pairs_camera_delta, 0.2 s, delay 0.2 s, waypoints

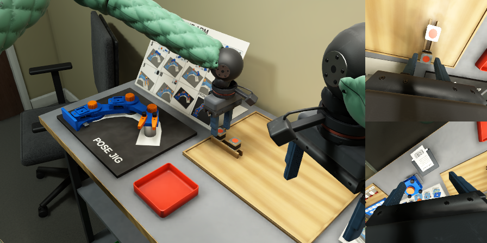R 194 109 477, -1 82 58, -42 -53 74, 110. L 113 20 1002, -1 81 58, -76 38 -53, 42. Base. Camera 663, 1 -81 -58

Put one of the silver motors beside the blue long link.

R: position x=+0 y=+0 z=+1 rotation rx=+0.0 ry=-0.2 rz=-0.2 | L: position x=+0 y=+14 z=+10 rotation rx=+0.0 ry=+0.1 rz=+0.1 | base forward=+0 left=+0 turn_left=+0.0
